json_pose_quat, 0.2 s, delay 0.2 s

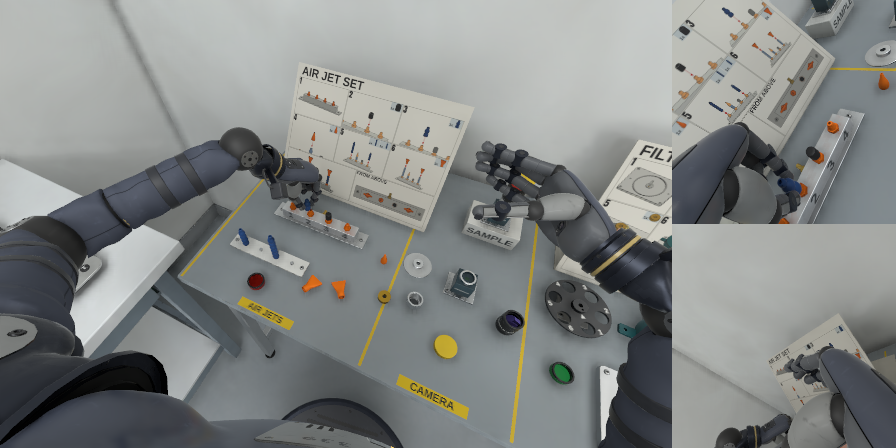R 430 -86 1225, 8 100 -3, 99 -8 -6, 96, tips 15 -12 123, 21 106 124, 4 106 125, -13 107 122, -28 104 102. L 545 209 948, -1 -1 -100, -75 67 0, 2, tips 15 -34 125, 17 -58 126, 7 -44 64, -10 -41 57, -21 -40 52. Base. Head 16 54. Camera 121 20 1501, 56 16 -81, 27 -96 0
{"right": {"position": [0.430, -0.086, 1.225], "rotation": [0.486, -0.541, -0.471, -0.499], "gripper": 0.096, "thumb": [0.015, -0.012, 0.123], "index": [0.021, 0.106, 0.124], "middle": [0.004, 0.106, 0.125], "ring": [-0.013, 0.107, 0.122], "little": [-0.028, 0.104, 0.102]}, "left": {"position": [0.545, 0.209, 0.948], "rotation": [0.006, 0.408, -0.913, 0.001], "gripper": 0.002, "thumb": [0.015, -0.034, 0.125], "index": [0.017, -0.058, 0.126], "middle": [0.007, -0.044, 0.064], "ring": [-0.010, -0.041, 0.057], "little": [-0.021, -0.040, 0.052]}, "base": [0.000, 0.000, 0.000], "head": [0.275, 0.944]}

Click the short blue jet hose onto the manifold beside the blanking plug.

{"left": {"position": [0.559, 0.209, 0.932], "rotation": [0.001, 0.423, -0.906, -0.002], "gripper": 0.000, "thumb": [0.017, -0.049, 0.120], "index": [0.019, -0.043, 0.120], "ring": [-0.010, -0.042, 0.056], "little": [-0.021, -0.041, 0.051]}}
